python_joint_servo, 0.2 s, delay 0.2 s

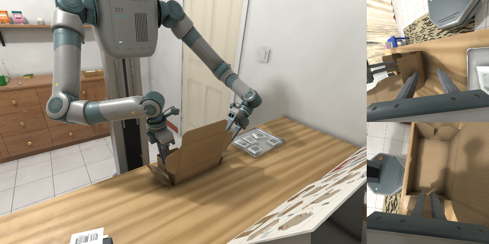R joints 34 19 -49 94 44 -95 140, 544 -67 68, 1 18 -98, 100 -1 1, 18. L joints 23 41 -35 82 91 -68 10, 542 235 58, 5 -71 -71, -1 71 -71, 61. Torso joints 904. Base. Camera 1107 -373 567, -74 50 -45, 55 83 2
right.servo_j([0.590, 0.324, -0.854, 1.634, 0.774, -1.653, 2.444])
right.gripper.move(0.018)
left.servo_j([0.395, 0.721, -0.620, 1.434, 1.588, -1.189, 0.181])
left.gripper.move(0.061)
torso.move(0.904)
base.move(0.000, 0.000, 0.000)

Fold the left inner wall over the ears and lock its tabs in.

right.servo_j([0.583, 0.323, -0.860, 1.619, 0.771, -1.643, 2.436])
right.gripper.move(0.019)
left.servo_j([0.224, 0.714, -0.586, 1.727, 1.280, -0.865, 0.469])
left.gripper.move(0.060)
base.move(0.000, 0.000, -0.001)
